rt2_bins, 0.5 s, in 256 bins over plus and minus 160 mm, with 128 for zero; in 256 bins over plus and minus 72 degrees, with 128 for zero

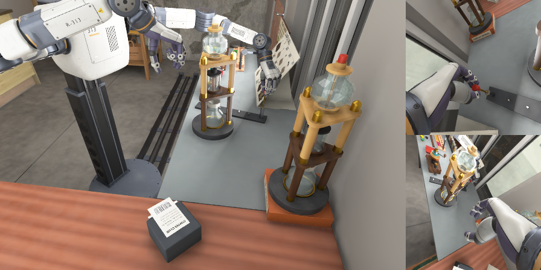R 550 -110 424, 0 0 -100, 33 94 0, 44, tips 15 17 124, 24 76 125, 7 77 125, -10 41 65, -21 39 59. L 690 397 159, 0 0 -100, -82 57 0, 13, tips 15 -32 125, 24 -60 126, 6 -60 125, -10 -40 66, -21 -39 60. Base. Camera 1019 -638 710, -43 66 -61, 84 55 0

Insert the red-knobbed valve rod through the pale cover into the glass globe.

0 128 128 128 128 128 128 137 128 128 128 128 128 128 128 128 128 128 128 128 128 128 128 128 128 128 128 128 128 255 128 121 126 128 131 127 128 130 127 128 128 126 128 128 126 128 128 128
